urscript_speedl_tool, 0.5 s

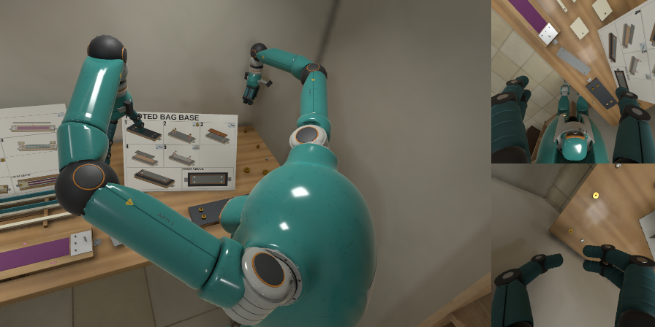R 123 715 1238, 0 100 0, -41 0 -91, 26, tips 0 -22 130, 12 21 131, -12 21 131. L -248 519 617, 0 100 0, 38 0 93, 126, tips 0 75 145, 12 -74 147, -12 -74 147. Base. Camera 1700, 9 66 74, 99 -14 0

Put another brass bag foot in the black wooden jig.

speedl(in_tool([-0.006, -0.020, 0.143, 0.00, 0.00, 0.08]), a=5) # right
rq_move(202) # right
set_thumb([0.000, 0.000, 0.000]) # right
set_index([0.000, 0.000, 0.000]) # right
set_middle([0.000, 0.000, 0.000]) # right
speedl(in_tool([0.000, 0.000, 0.000, 0.00, 0.00, 0.00]), a=5) # left
rq_move(0) # left
set_thumb([0.000, 0.000, 0.000]) # left
set_index([0.000, 0.000, 0.000]) # left
set_middle([0.000, 0.000, 0.000]) # left
set_base([0.000, 0.000, 0.000])
